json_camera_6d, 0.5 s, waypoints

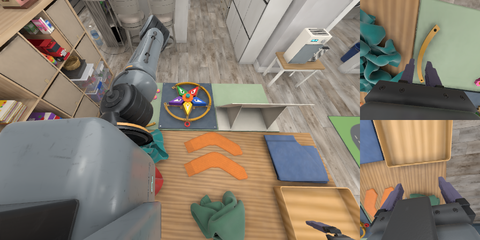R 478 419 407, 14 43 89, 5 90 -44, 94. L -270 19 792, 0 46 89, 3 -89 46, 30. Base. Head 86 63. Camera 775, 0 -45 -89
{"right": {"position": [0.478, 0.419, 0.407], "rotation": [0.988, -0.108, -0.106, 0.052, 0.898, -0.436], "gripper": 0.094}, "left": {"position": [-0.270, 0.019, 0.792], "rotation": [-1.000, -0.023, 0.014, 0.027, -0.890, 0.456], "gripper": 0.030}, "base": [0.000, 0.000, 0.000], "head": [1.499, 1.099]}

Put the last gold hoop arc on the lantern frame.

{"right": {"position": [0.478, 0.419, 0.408], "rotation": [0.988, -0.108, -0.106, 0.051, 0.898, -0.436], "gripper": 0.094}, "left": {"position": [-0.270, 0.040, 0.832], "rotation": [-1.000, -0.024, 0.012, 0.027, -0.889, 0.457], "gripper": 0.030}, "base": [0.000, 0.000, 0.000], "head": [1.499, 1.099]}
